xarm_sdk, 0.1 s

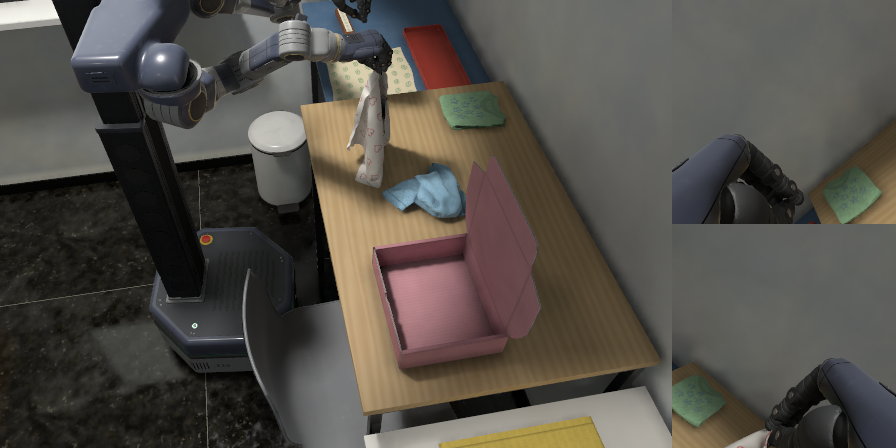R 517 -48 1173, 47 15 -87, 83 27 50, 0, tips 13 41 125, 24 48 125, 7 52 126, -10 43 56, -22 42 51. L 488 161 1172, 50 -2 -87, -87 3 -50, 0, tips 13 -46 121, 25 -50 126, 3 -51 126, -10 -42 60, -22 -41 55. Base. Camera 390 -1181 1996, 1 63 -78, 100 -3 -1
right.set_servo_cartesian([516.8, -48.0, 1172.9, 150.2, -0.1, 108.0])
right.set_gripper_position(0)
right.move_thumb(13.4, 41.0, 125.2)
right.move_index(23.5, 48.3, 124.9)
right.move_middle(6.5, 51.7, 125.6)
right.move_ring(-10.1, 42.8, 55.7)
right.move_little(-21.9, 41.7, 50.8)
left.set_servo_cartesian([487.7, 161.0, 1171.9, -150.3, -0.1, -92.3])
left.set_gripper_position(0)
left.move_thumb(13.4, -45.5, 121.3)
left.move_index(25.2, -50.1, 125.7)
left.move_middle(3.3, -51.1, 126.1)
left.move_ring(-9.7, -41.6, 60.1)
left.move_little(-21.7, -40.6, 54.5)
base.move(0.0, 0.0, 0.0)

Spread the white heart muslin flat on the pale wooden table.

right.move_thumb(20.8, 85.7, 98.4)
right.move_index(17.4, 29.1, 114.5)
right.move_middle(3.6, 31.0, 111.9)
right.move_ring(-10.6, 42.3, 56.0)
right.move_little(-21.5, 41.6, 51.1)
left.move_thumb(12.5, -44.6, 121.5)
left.move_index(24.9, -49.4, 125.8)
left.move_middle(4.4, -50.9, 126.1)
left.move_ring(-9.8, -41.6, 59.9)
left.move_little(-21.4, -40.7, 54.6)
base.move(-0.1, -0.1, 0.0)
